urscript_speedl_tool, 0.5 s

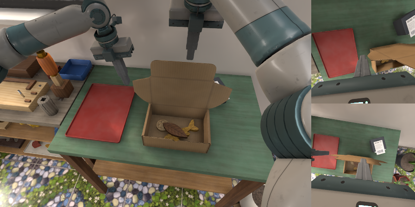R 96 336 473, 3 98 20, 99 0 -15, 0. L -128 472 509, 17 98 -2, 97 -17 -15, 0. Camera 665, -2 77 64, 100 3 0

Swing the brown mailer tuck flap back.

speedl(in_tool([-0.043, 0.000, 0.023, 0.00, -0.10, 0.00]), a=5) # right
rq_move(255) # right
speedl(in_tool([0.000, 0.000, 0.000, 0.00, 0.00, 0.00]), a=5) # left
rq_move(255) # left
